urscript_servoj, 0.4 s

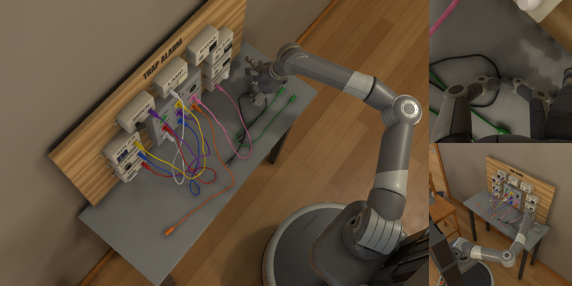R joints 66 82 99 93 128 -91 -78, 699 -133 7, 32 21 -92, 66 -75 5, 0, tips 0 -11 159, 30 125 157, 0 7 162, -30 125 157. Torso joints 496. Base. Camera 234 574 1490, 26 -28 -92, -70 -71 3
servoj([1.1593, 1.4398, 1.7284, 1.6144, 2.2276, -1.5913, -1.3594])
rq_move(255)
set_thumb([0.000, -0.011, 0.159])
set_index([0.030, 0.125, 0.157])
set_middle([0.000, 0.007, 0.162])
set_ring([-0.030, 0.125, 0.157])
set_torso([0.496])
set_base([0.000, 0.000, 0.0000])

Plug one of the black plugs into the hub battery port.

servoj([1.1746, 1.4386, 1.7572, 1.5717, 2.2597, -1.6300, -1.3965])
set_thumb([0.000, -0.003, 0.153])
set_index([0.030, 0.113, 0.166])
set_middle([0.000, -0.009, 0.152])
set_ring([-0.030, 0.113, 0.166])
set_base([0.000, 0.000, 0.0002])
